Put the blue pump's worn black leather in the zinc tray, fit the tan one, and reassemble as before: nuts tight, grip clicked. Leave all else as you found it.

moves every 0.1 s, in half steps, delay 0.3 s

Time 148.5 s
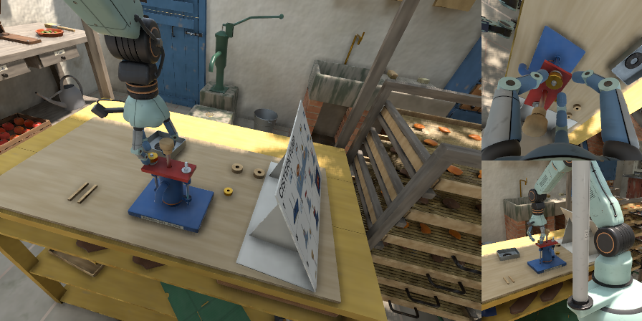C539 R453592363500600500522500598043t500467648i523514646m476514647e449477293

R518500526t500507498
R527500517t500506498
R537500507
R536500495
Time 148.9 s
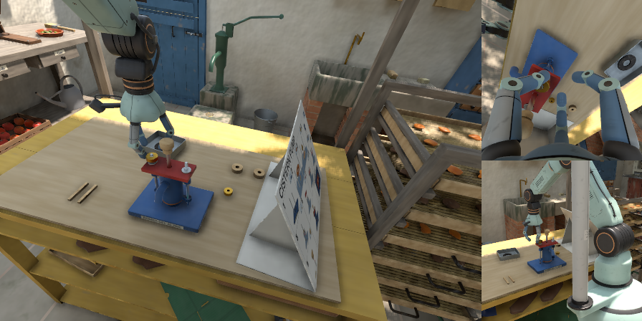C539 R450592368500600500522500598040t500471647i523514646m476514647e448480296

R530500483t500498501
R517500475t500497501
R508500471t500495502
R495502473t500493502
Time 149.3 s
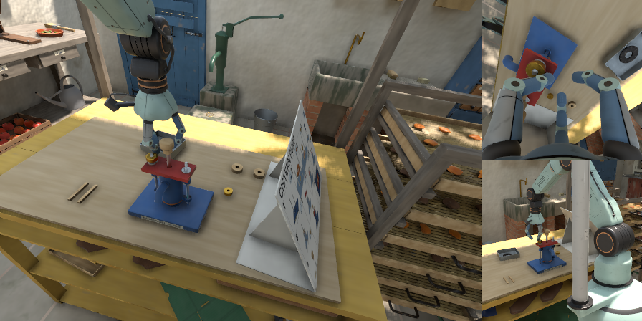C539 R457592370500600501522500597036t500477645i523514646m476514647e450481297

R484502477t500491502
R470500486t500490503
R460500496t500491503
R459500511t500497501
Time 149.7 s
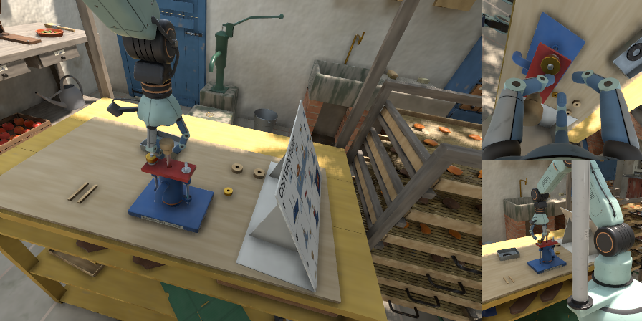C539 R460592365500600501522499598035t500479645i523514646m476514647e451478294

R466502518t500502499
R479502523t500504499
R489500524t500506498
R503500525t500506498
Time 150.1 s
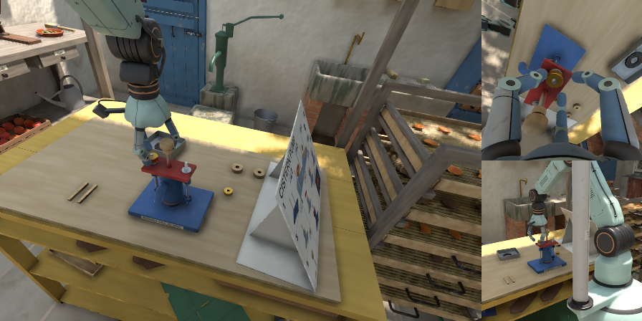C539 R453592363500600501521499598044t500465648i523514646m476514647e449477293

R516500525t500507498
R529500518t500506499
R537500507t500506499
R542500492
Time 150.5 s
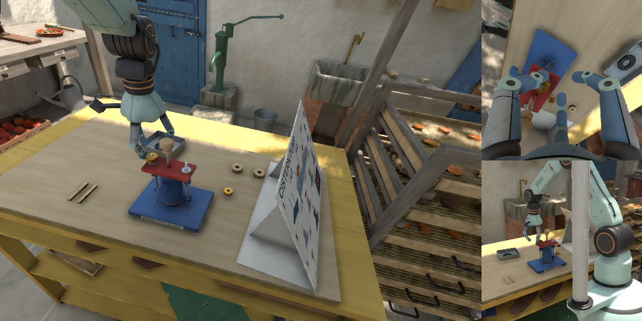C539 R450592368500600500522500598042t500468647i523514646m476514647e448480296

R534500480
R517502473t500496501
R506500471
R495500473t500493502
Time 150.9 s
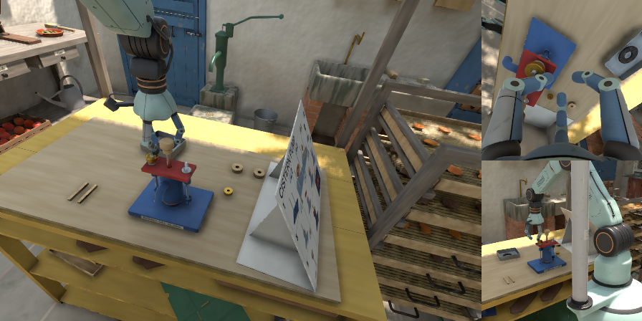C539 R457592370500600501523499597036t500477645i523514646m476514647e450481298

R484502477t500491503
R470502486t500490503
R460502496t500490503
R457500510
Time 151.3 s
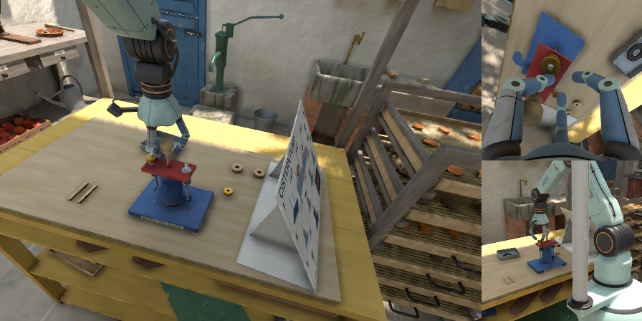C539 R460592365500600501522499598035t500479644i523514646m476514647e451478294

R466500518t500502500
R480500521t500504499
R490500522t500506499
R503500525t500506499
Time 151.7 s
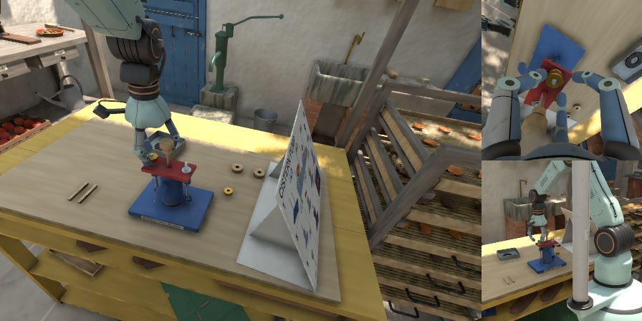C539 R453592363500600501521499598044t500465648i523514646m476514647e449478293

R516500525t500506499
R529502518t500506499
R537502507t500506498
R542500492
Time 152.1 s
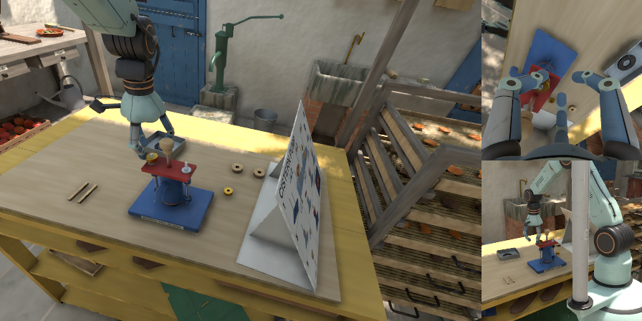C539 R450592368500600500522500598042t500468648i523514646m476514647e448480296

R534500480
R519502473t500497501
R508502471t500495502
R495500473t500494502
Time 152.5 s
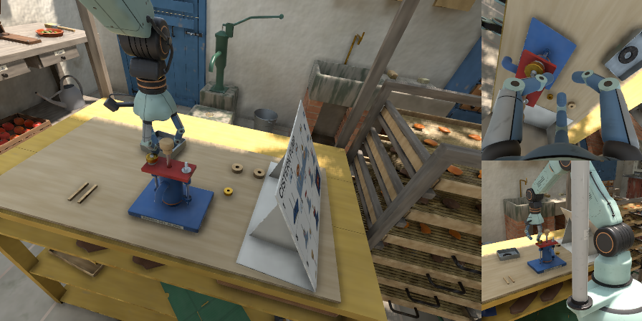C539 R457592370500600501523499597036t500477645i523514646m476514647e450481298

R482500476t500492503
R470500486t500491503
R460500494t500490503
R456502508
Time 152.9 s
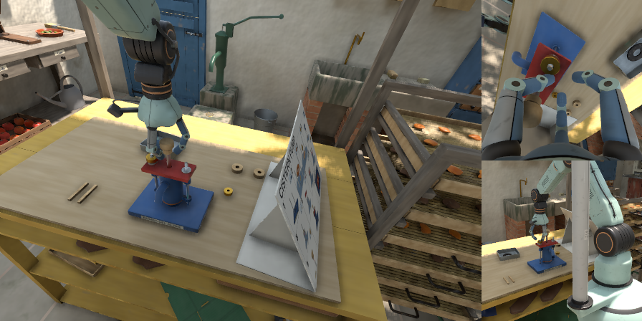C539 R460592365500600501522499598035t500478645i523514646m476514647e451478294

R464502518t500502499
R479500523t500504499
R492500523t500505498
R503500525t500505498
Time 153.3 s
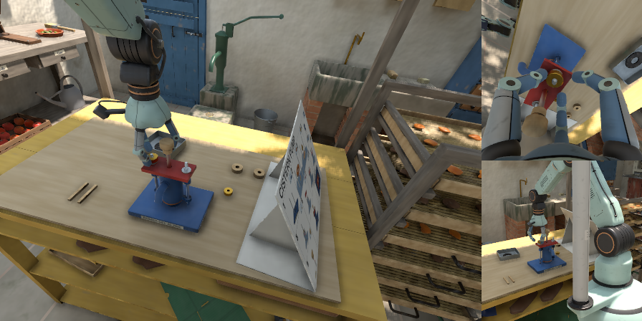C539 R453592363500600501521499598044t500465649i523514646m476514647e449478293

R516500525t500506498
R529500518
R537500507t500506499
R544500492
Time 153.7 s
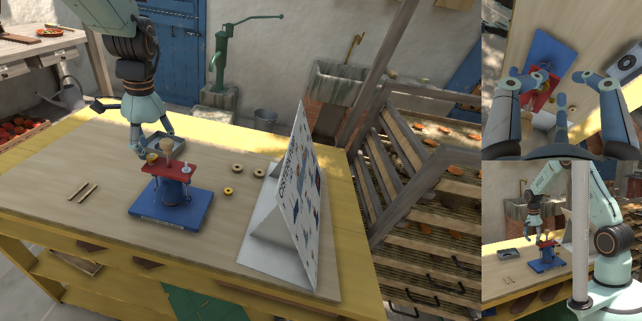C539 R450592368500600501522500598042t500468647i523514646m476514647e448480296

R536500480
R519500473t500497501
R506500471t500496501
R495500473t500494502
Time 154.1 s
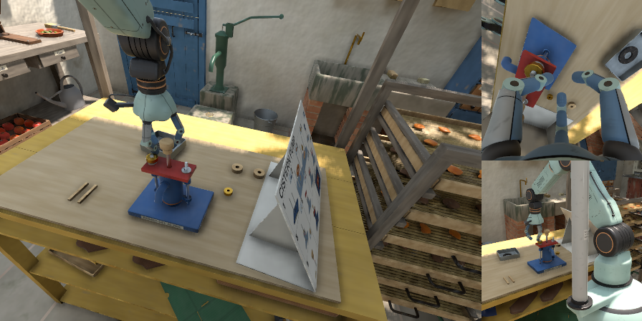C539 R457592370500600501523499597036t500477645i523514646m476514647e450481298

R486502475t500492503
R486502477t500490503
R488502477t500489503
R476500485t500492502
